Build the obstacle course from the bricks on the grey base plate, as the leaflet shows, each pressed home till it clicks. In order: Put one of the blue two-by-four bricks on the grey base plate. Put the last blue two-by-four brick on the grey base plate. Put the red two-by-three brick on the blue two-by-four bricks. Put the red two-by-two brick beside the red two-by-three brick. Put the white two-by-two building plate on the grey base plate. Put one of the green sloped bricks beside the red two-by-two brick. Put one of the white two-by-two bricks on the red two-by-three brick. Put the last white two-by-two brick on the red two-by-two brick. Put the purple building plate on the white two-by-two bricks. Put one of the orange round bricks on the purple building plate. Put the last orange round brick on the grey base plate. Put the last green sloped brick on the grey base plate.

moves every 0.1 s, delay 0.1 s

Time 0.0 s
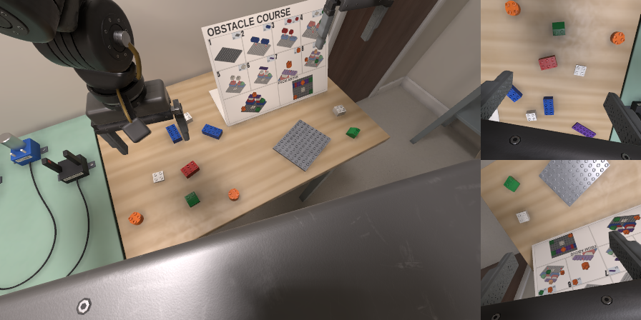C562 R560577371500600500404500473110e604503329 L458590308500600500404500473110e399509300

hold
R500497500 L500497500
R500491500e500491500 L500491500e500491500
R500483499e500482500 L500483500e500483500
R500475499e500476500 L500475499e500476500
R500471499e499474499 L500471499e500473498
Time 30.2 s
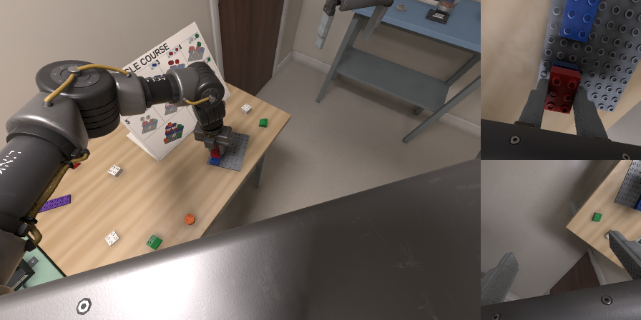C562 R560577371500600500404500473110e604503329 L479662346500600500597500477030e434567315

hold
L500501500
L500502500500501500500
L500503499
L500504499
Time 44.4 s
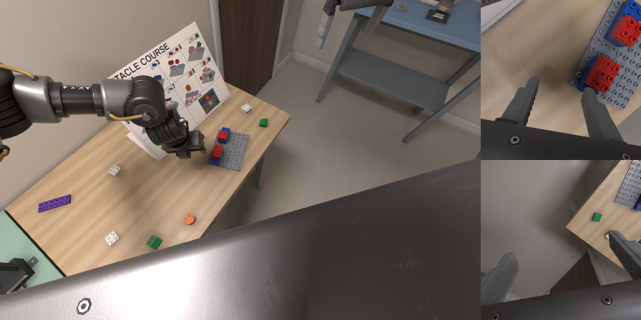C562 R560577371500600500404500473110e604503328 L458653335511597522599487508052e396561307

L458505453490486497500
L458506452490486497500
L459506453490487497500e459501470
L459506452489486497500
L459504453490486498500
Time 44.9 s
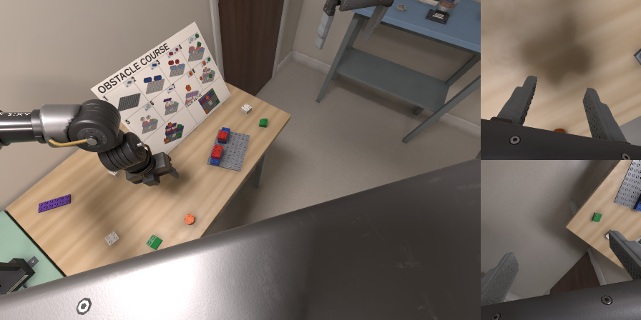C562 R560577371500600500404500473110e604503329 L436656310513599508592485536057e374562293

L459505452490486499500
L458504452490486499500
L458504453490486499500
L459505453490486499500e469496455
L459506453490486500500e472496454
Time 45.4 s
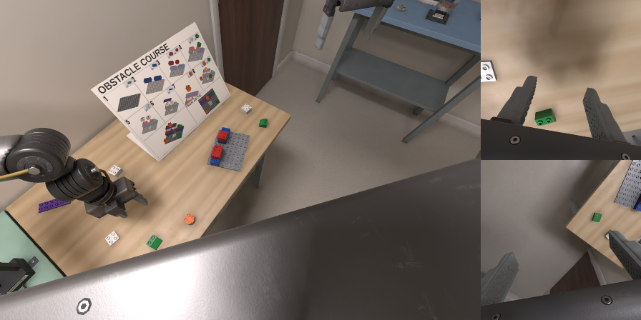C562 R560577371500600500404500473110e604503329 L417658289515599496582490557057e356563271

L462507457490487500500
L466509462491489501500
L477514474493492501500
L488516486496494501500
L497511496498497500500
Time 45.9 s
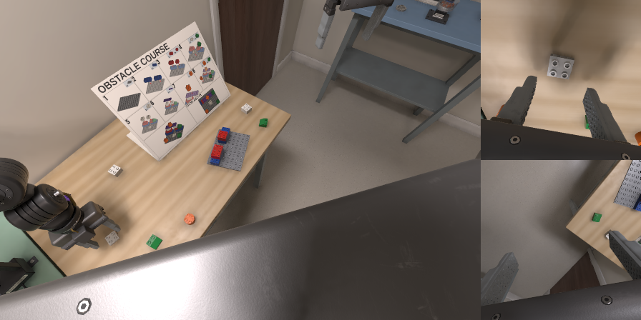C562 R560576371500600500404500473110e604503329 L403663273516598486571499571057e349563255

hold
hold
L500500500
hold
L500503500
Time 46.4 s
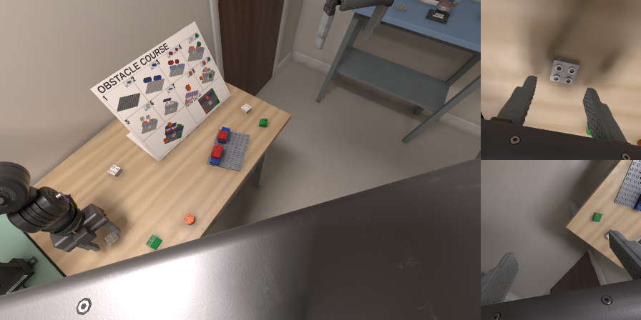C562 R560577371500600500404500473110e604503329 L403664273516598486570499572057e348564255

L501508500500500501500
L501511501
L501512501
L500510501
L500508499
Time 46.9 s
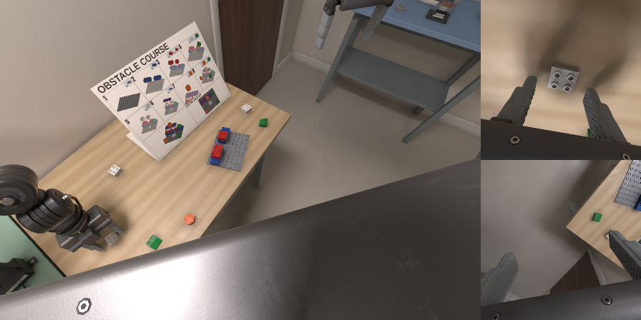C562 R560577371500600500404500473110e604503328 L403669273515598485570500571057e349567256

L500504500
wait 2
L500500500
hold
L500500499500500500460
L500500499500500500460
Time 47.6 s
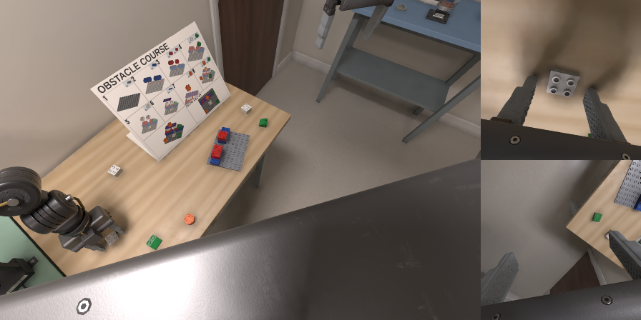C562 R560577371500600500404500473110e604503328 L403670273515598485570500572057e350568256

L500500500500500500460
L500500500500500500460
L500500500500500500466
hold
hold
hold
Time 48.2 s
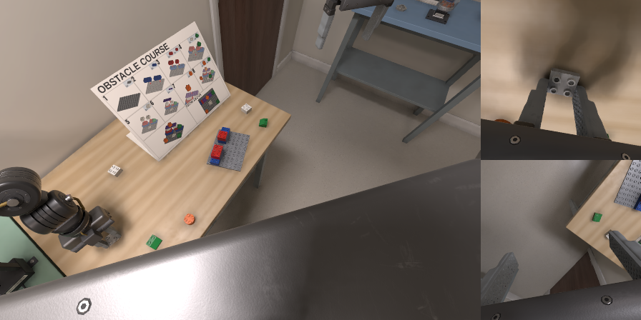C562 R560577371500600500404500473110e604503329 L403670273515598485570500572030e350568256

L502488502500499500500
L506477505500498501500
L519473517500496501500e506485522
L533479528500495500500e517490540
L542485537500494500500
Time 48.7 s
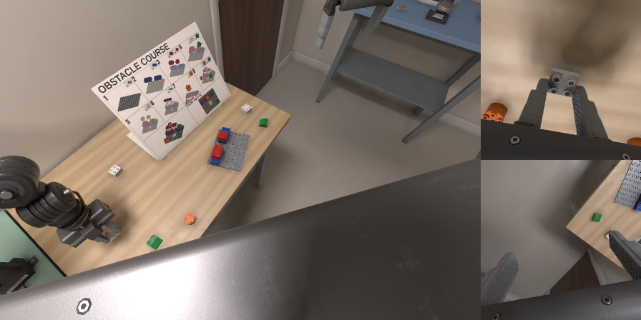C562 R560577371500600500404500473110e604503329 L410662279515598487566500575030e353564264

L546489539500493500500
L546491540500493500500
L545492539500493500500
L545492539500493500500
L545492539500493500500e540497540
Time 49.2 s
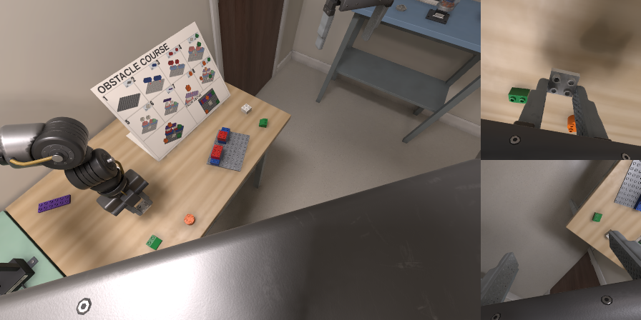C562 R560577371500600500404500473110e604503329 L432657299516598488557501582030e369564288

L545492539501494500500e542497537
L546492539501493500500e541496533
L545493539501493500500
L545492539500493499500
L545493539500493500500
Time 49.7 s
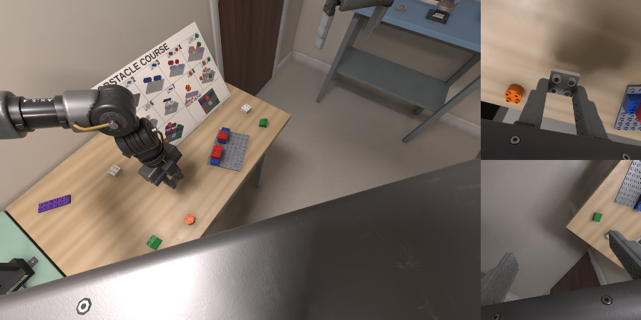C562 R560577371500600500404500473110e604503328 L455653318517598490547501588030e391563304

L546492539500493500500
L546492539501493500500
L546493540501493500500
L545495540501493500500
L545497539501494500500e557496512
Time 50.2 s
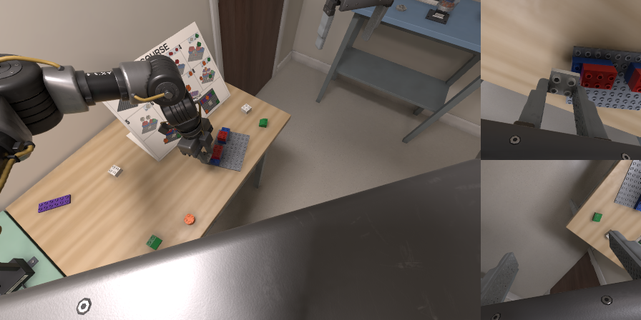C562 R560577371500600500404500473110e604503328 L480650340518598492534501594030e416562314

L544504538501494499500e560500509
L541513536501493499500
L528528525500493500500
L515540513501494500500
L504539505501496500500
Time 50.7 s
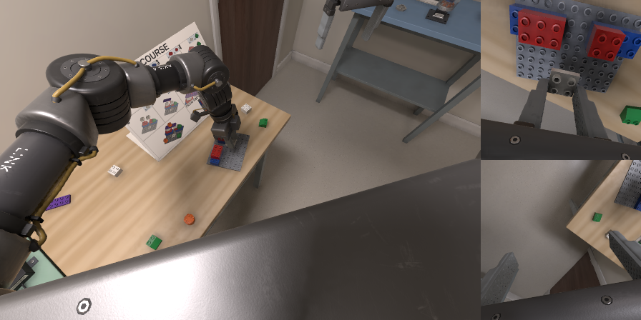C562 R560577371500600500404500473110e603503328 L495661352520598494524501597030e442567315

L499528501
L498515500
L499506499
hold
hold
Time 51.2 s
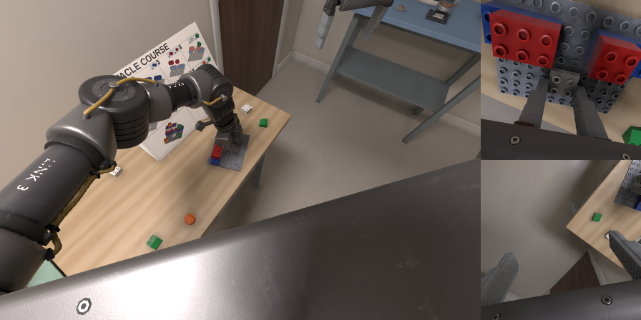C562 R560577371500600500404500473110e604503329 L495667353520598495524500597030e446573313

hold
L499502500
L499503500
L500504500
L501504500
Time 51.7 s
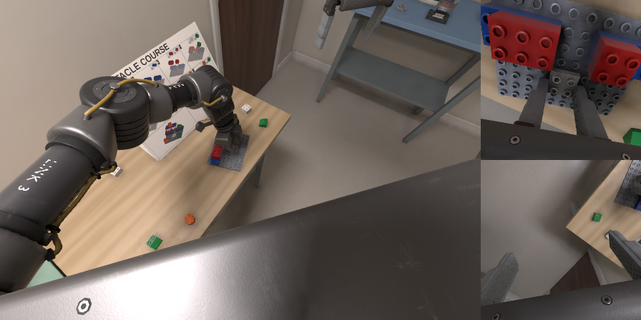C562 R560577371500600500404500473110e604503329 L495668353520598495524500597030e446573313

hold
hold
L500503500
L500505500
L500507500
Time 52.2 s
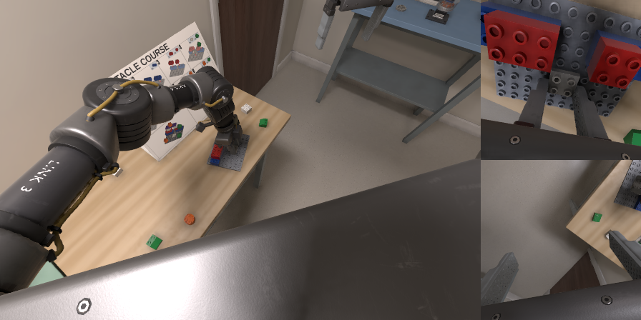C562 R560577371500600500404500473110e604503329 L495669353520598495524500597030e447574313

L500508500
L500508500499500500500
L500509500
hold
hold
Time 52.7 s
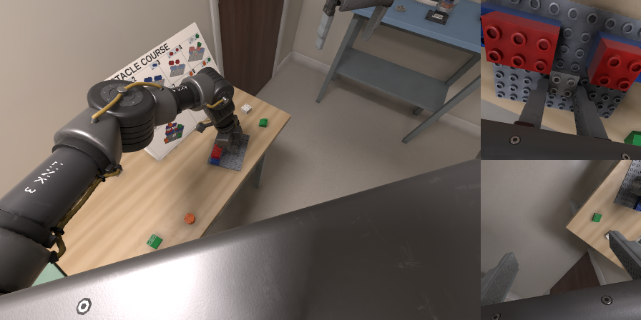C561 R560577371500600500404500473110e604503330 L495669354520598495524500597030e448574314

hold
L500505500
L500501500500500500515
L500500500
hold
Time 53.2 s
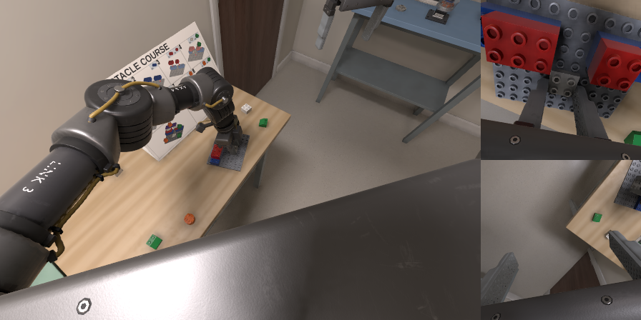C562 R560577370500600500404500473110e604503328 L495669353520598495524500597042e447574313

hold
L500498499
L500487499
L499476497500500500503
L492472483499502499500
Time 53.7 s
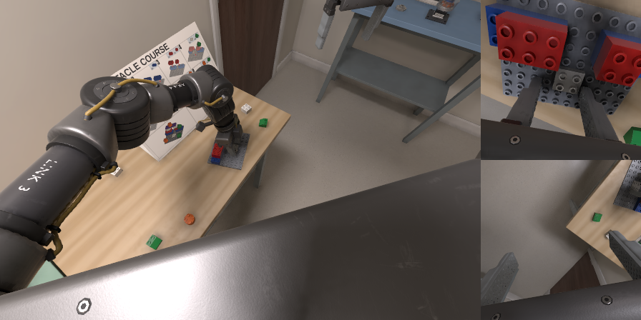C562 R560577371500600500404500473110e604503328 L495664352520598495524500597048e444571314

L485476465499503498500
L479483452499504497500e440493500
L477490447498504497505
L476495444498505497500
L476498444498505497500
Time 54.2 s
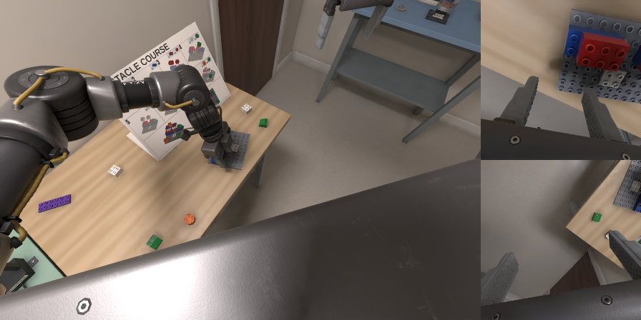C562 R560577371500600500404500473110e604503329 L486657331523597492530500595053e418569313

L475499446498505497500
L472500447497504497504
L468500448498504497500
L465499450498504497500
L463499453498505497500e455502476
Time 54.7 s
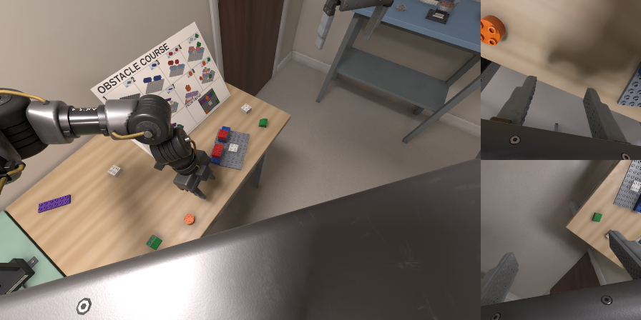C562 R560577371500600500404500473110e604503329 L471656305527596489537500593057e395573304

L462499454498505497500
L459500456498505497500
L458499459498504497500
L455500461498504497500
L455501462498504497500
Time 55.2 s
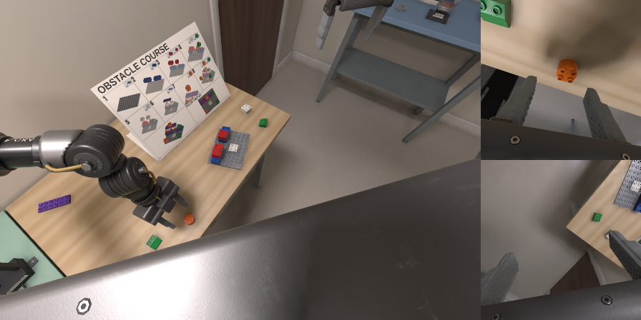C562 R560577371500600500404500473110e604503329 L449655282532593484544500590057e371573287

L457503463499504497500
L462505468499504497500e465496454
L476510479
L488514490499502499500
L497511497
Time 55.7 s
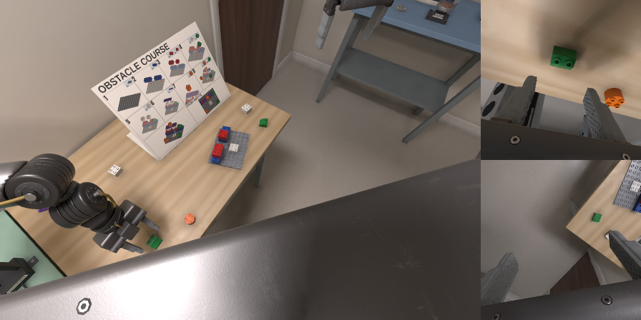C562 R560577371500600500404500473110e604503329 L435660271534592481549500587057e357573268

hold
hold
hold
hold
L500508500
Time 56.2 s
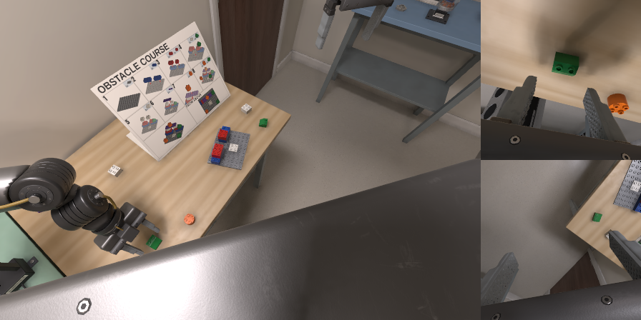C562 R560577371500600500404500473110e604503329 L435660271534592481549500587057e357574268

L501515501500499500500
L501520500
L500518500
L500514500
L500508500
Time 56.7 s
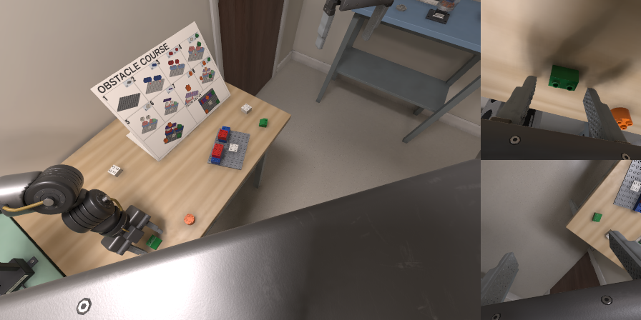C562 R560577371500600500404500473110e604503328 L435668271534592481548500588057e358579267

hold
L500501500
hold
L500500500500500500460
L500500500500500500460
L500500500500500500460
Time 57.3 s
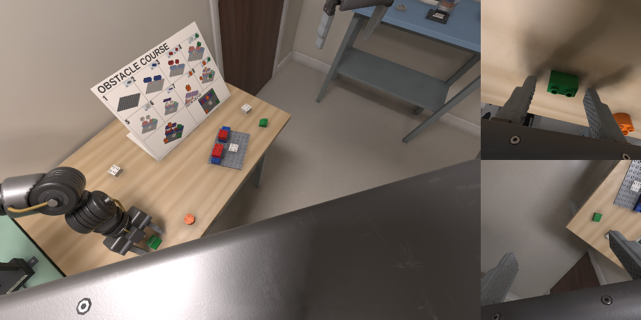C562 R560577371500600500404500473110e604503328 L435669271534592481548500588047e358580267

L500500500500500500460
hold
hold
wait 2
L500489501500497501500
L501479504500494503500
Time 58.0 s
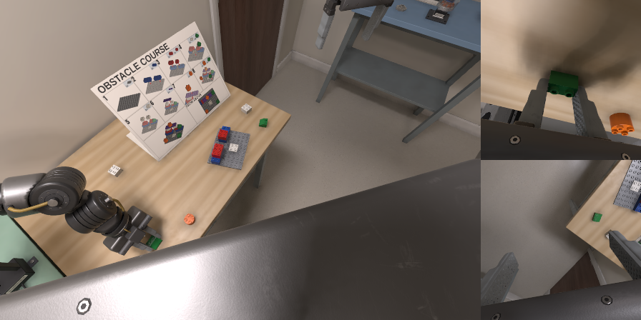C562 R560577371500600500404500473110e604503329 L435669271534592481548500588030e358579267

L504475517500489504500
L508479531500485505500
L511483542499482505500e514484530
L512487547500480505500
L512489547500480505500
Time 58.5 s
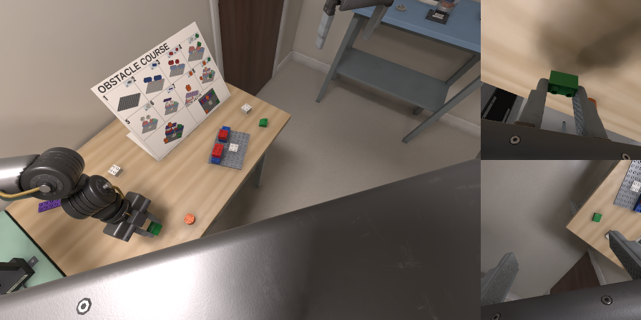C562 R560577371500600500404500473110e604503328 L439658286531595490522504597030e363572278

L511490547501480505500
L512491547501480504500
L512492547501480503500
L514492545501480503500
L515491546502480503500e525490525
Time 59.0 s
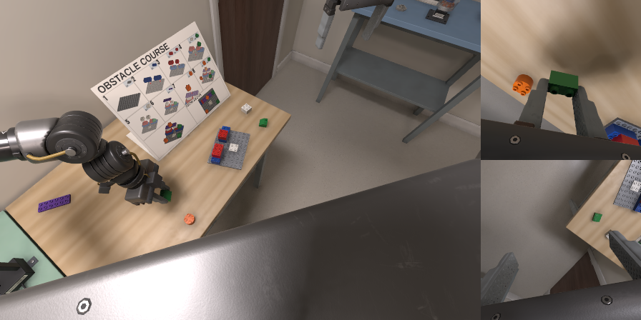C562 R560577371500600500404500473110e604503329 L444654307527596499491503600030e373568290

L518491545502480503500
L519491545502480502500
L521492543502480501500
L522491543502480501500
L524491541503480500500
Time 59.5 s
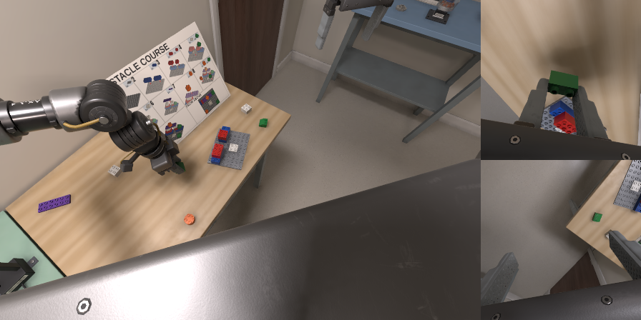C562 R560577371500600500404500473110e604503329 L454650330521597510457500590030e387565301

L526491541503480500500
L527492540503480500500
L529491539503480499500
L530492538504480499500
L529493537504481498500e539496514
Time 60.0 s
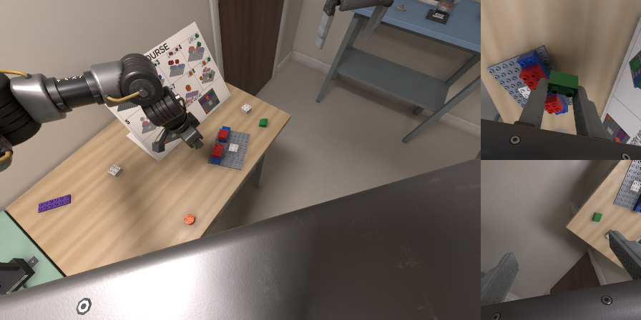C562 R560577371500600500404500473110e604503328 L468646350517596520429498570030e405565310

L530495538504481498500
L530498538504480497500
L529508535504480497500
L526517532505480497500
L517528521505482497500
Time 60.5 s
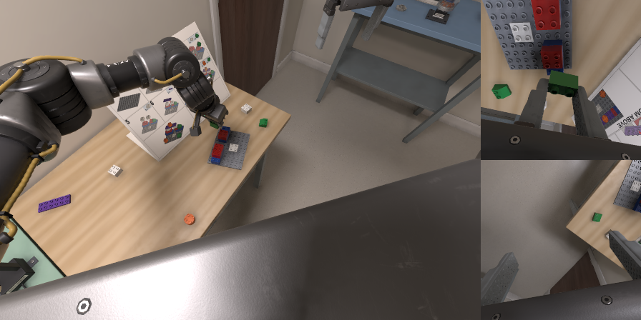C562 R560577371500600500404500473110e604503329 L482646369512594531409498542030e427567315

L508536509505484496500
L500534502503490497500
L498525499
L499514499501499500500
hold
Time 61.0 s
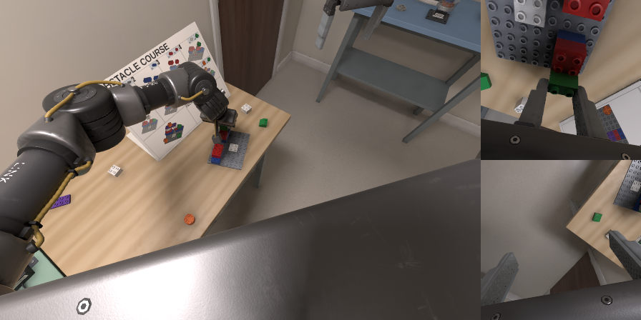C562 R560577371500600500404500473110e604503329 L486658373509592538403500524030e431576313

hold
hold
hold
L500511500499501500500
L501512501
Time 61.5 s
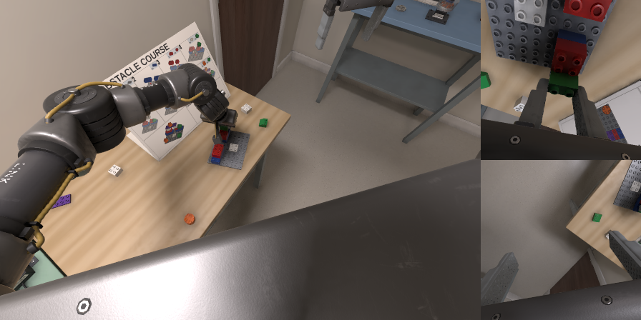C562 R560577371500600500404500473110e604503329 L486658374509592539403500523030e431576313

L501517501
L501523501
L501525500
L500525498e503510497
hold
